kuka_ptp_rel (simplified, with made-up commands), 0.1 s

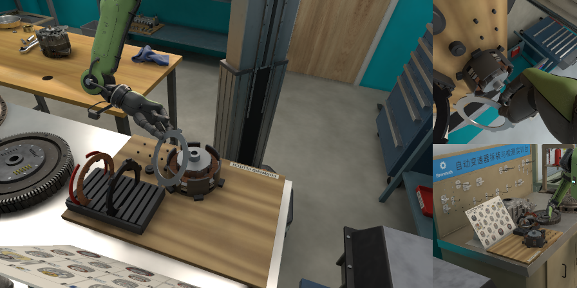R joints -54 54 54 79 -80, 146 -510 164, 100 2 -8, -6 88 -48, 0, tips 16 43 123, 25 54 125, 7 55 125, -10 43 55. Torso joints 881. Base. Camera 653 -704 617, -61 44 -66, 53 84 7

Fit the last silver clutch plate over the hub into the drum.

PTP_REL {A1 -0.61, A2 -0.62, A3 1.13, A4 -2.12, A5 -6.68}
